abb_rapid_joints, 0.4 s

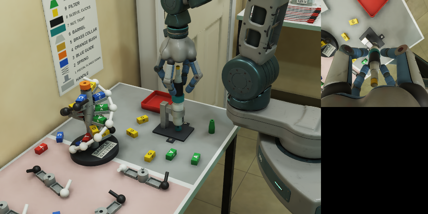R joints 42 9 -15 135 0 61 168, 334 -288 175, 0 0 -100, -78 62 0, 50, tips 0 -35 157, 34 0 157, 0 34 157, -35 0 158. Torso joints 552. Base. Camera 563 723 727, -14 -84 -52, -98 19 -3
MoveAbsJ [41.7,8.6,-15.3,134.8,-0.5,60.5,168.5], vmax, fine, tool0;
g_MoveTo 50.0;
Set_thumb [0.0,-34.5,156.9];
Set_index [34.1,0.0,157.0];
Set_middle [0.0,34.5,157.3];
Set_ring [-34.5,0.0,157.6];
Set_torso [552.2];
Set_base [0.0,0.0,0.0];

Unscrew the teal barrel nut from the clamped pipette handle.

MoveAbsJ [38.1,14.5,-13.5,136.0,-0.4,57.6,166.0], vmax, fine, tool0;
g_MoveTo 50.4;
Set_thumb [0.0,-35.1,157.0];
Set_index [34.2,0.0,157.9];
Set_middle [0.0,35.4,157.3];
Set_ring [-35.1,0.0,157.6];
